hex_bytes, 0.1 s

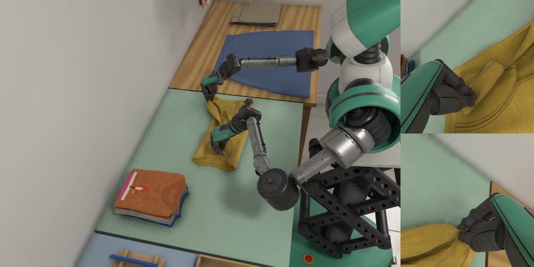R -15 1032 1326, 0 100 0, -92 0 39, 0, tips 16 41 125, 23 53 126, 4 50 125, -13 47 122, -28 49 110. L 27 1035 1019, 0 100 1, 97 0 -24, 0, tips 13 -43 125, 21 -49 125, 3 -51 127, -13 -47 122, -28 -49 109. Base. Camera 1067, -4 68 73, 100 6 0

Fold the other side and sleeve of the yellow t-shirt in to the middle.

81082F815802804891FFF800800800800800800800800800800800800800800800800800800800800800FFF800800800800800800800800800800800800800800800800800800
